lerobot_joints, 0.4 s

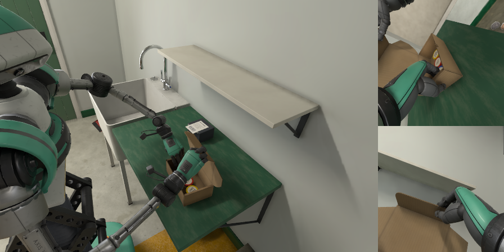R joints 4 28 -21 104 32 13 6, 550 -116 236, 82 48 -32, 36 0 93, 0, tips 16 36 125, 25 50 125, 5 48 123, -10 43 56, -22 42 50. L joints 67 36 -94 81 100 -31 -63, 510 45 40, 28 -5 -96, -4 100 -7, 3, tips 15 -41 124, 23 -59 125, 6 -60 124, -10 -43 56, -21 -41 51. Torso joints 370. Base. Camera 234 -643 807, 35 73 -59, 91 -41 5
{"right_j1.pos": 3.9, "right_j2.pos": 27.8, "right_j3.pos": -20.7, "right_j4.pos": 104.1, "right_j5.pos": 31.7, "right_j6.pos": 12.6, "right_j7.pos": 5.5, "right_grip.pos": 0, "right_thumb_x.pos": 16.0, "right_thumb_y.pos": 35.7, "right_thumb_z.pos": 124.8, "right_index_x.pos": 24.8, "right_index_y.pos": 49.5, "right_index_z.pos": 125.4, "right_middle_x.pos": 5.3, "right_middle_y.pos": 47.9, "right_middle_z.pos": 122.7, "right_ring_x.pos": -9.9, "right_ring_y.pos": 43.0, "right_ring_z.pos": 55.9, "right_little_x.pos": -21.9, "right_little_y.pos": 41.8, "right_little_z.pos": 50.4, "left_j1.pos": 66.9, "left_j2.pos": 36.3, "left_j3.pos": -93.7, "left_j4.pos": 81.3, "left_j5.pos": 100.2, "left_j6.pos": -31.0, "left_j7.pos": -62.9, "left_grip.pos": 3, "left_thumb_x.pos": 14.6, "left_thumb_y.pos": -40.9, "left_thumb_z.pos": 123.6, "left_index_x.pos": 23.4, "left_index_y.pos": -58.7, "left_index_z.pos": 125.4, "left_middle_x.pos": 5.6, "left_middle_y.pos": -59.9, "left_middle_z.pos": 124.2, "left_ring_x.pos": -10.0, "left_ring_y.pos": -42.8, "left_ring_z.pos": 56.1, "left_little_x.pos": -21.5, "left_little_y.pos": -41.2, "left_little_z.pos": 50.9, "t1.pos": 369.8, "forward.pos": 0.0, "left.pos": 0.0, "turn_left.pos": 0.0}

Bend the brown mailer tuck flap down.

{"right_j1.pos": 8.2, "right_j2.pos": 28.9, "right_j3.pos": -29.4, "right_j4.pos": 89.7, "right_j5.pos": 26.0, "right_j6.pos": 42.2, "right_j7.pos": 5.2, "right_grip.pos": 0, "right_thumb_x.pos": 18.8, "right_thumb_y.pos": 70.2, "right_thumb_z.pos": 108.2, "right_index_x.pos": 19.2, "right_index_y.pos": 35.4, "right_index_z.pos": 118.0, "right_middle_x.pos": 5.2, "right_middle_y.pos": 42.3, "right_middle_z.pos": 119.3, "right_ring_x.pos": -10.2, "right_ring_y.pos": 42.4, "right_ring_z.pos": 56.2, "right_little_x.pos": -21.3, "right_little_y.pos": 41.4, "right_little_z.pos": 50.7, "left_j1.pos": 66.4, "left_j2.pos": 35.9, "left_j3.pos": -93.8, "left_j4.pos": 80.5, "left_j5.pos": 100.4, "left_j6.pos": -31.1, "left_j7.pos": -63.5, "left_grip.pos": 0, "left_thumb_x.pos": 19.1, "left_thumb_y.pos": -70.0, "left_thumb_z.pos": 108.5, "left_index_x.pos": 20.8, "left_index_y.pos": -43.2, "left_index_z.pos": 119.4, "left_middle_x.pos": 5.3, "left_middle_y.pos": -47.7, "left_middle_z.pos": 118.6, "left_ring_x.pos": -10.3, "left_ring_y.pos": -42.5, "left_ring_z.pos": 56.4, "left_little_x.pos": -20.8, "left_little_y.pos": -40.6, "left_little_z.pos": 51.6, "t1.pos": 369.9, "forward.pos": 0.1, "left.pos": 0.0, "turn_left.pos": 0.0}
